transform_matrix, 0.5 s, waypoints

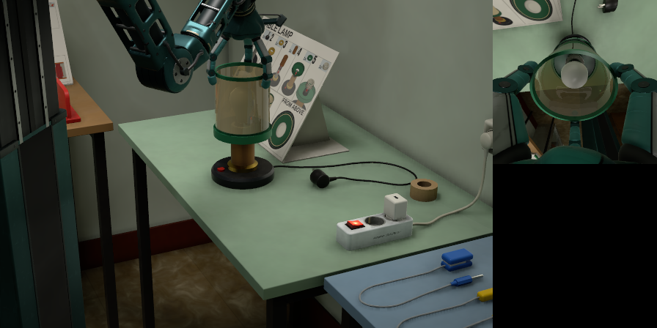R 190 449 1051, -1 0 -100, 13 -99 0, 121, tips 0 -71 154, 58 34 153, -59 34 153. Base. Camera 777 -1230 1605, -30 87 -40, 95 32 0
matrix: 0.992 0.128 -0.007 0.190 0.128 -0.992 0.000 0.449 -0.007 -0.001 -1.000 1.051; gripper: 0.121; thumb: 0.000 -0.071 0.154; index: 0.058 0.034 0.153; middle: -0.059 0.034 0.153
base: 0.000 0.000 0.000

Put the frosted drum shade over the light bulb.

matrix: 0.992 0.128 -0.006 0.191 0.128 -0.992 0.002 0.449 -0.006 -0.002 -1.000 1.042; gripper: 0.106; thumb: 0.000 -0.066 0.155; index: 0.047 0.027 0.154; middle: -0.047 0.027 0.154
